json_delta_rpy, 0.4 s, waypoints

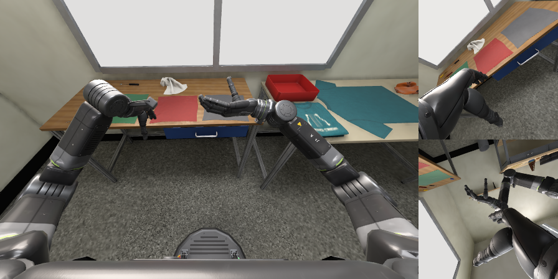R 503 -23 1200, 65 62 43, -53 78 -33, 96, tips 15 -12 123, 21 106 124, 4 106 125, -13 107 122, -28 104 102. L 487 244 1050, 0 0 -100, -100 0 0, 96, tips 15 12 123, 21 -106 124, 4 -106 125, -13 -107 122, -28 -104 102. Base. Head 0 49. Camera 73 0 1445, 65 0 -76, 0 -100 0

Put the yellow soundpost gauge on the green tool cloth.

{"right": {"position": {"x": 72.7, "y": -40.5, "z": 43.0}, "rotation": {"roll": 39.7, "pitch": 36.6, "yaw": 5.5}, "thumb": {"thumb_x": -0.1, "thumb_y": 0.1, "thumb_z": 0.0}, "index": {"index_x": 0.0, "index_y": -0.1, "index_z": 0.0}, "middle": {"middle_x": 0.0, "middle_y": -0.1, "middle_z": 0.0}, "ring": {"ring_x": 0.0, "ring_y": -0.1, "ring_z": 0.0}, "little": {"little_x": 0.0, "little_y": -0.1, "little_z": 0.0}}, "left": {"position": {"x": 0.0, "y": 0.0, "z": -0.2}}}
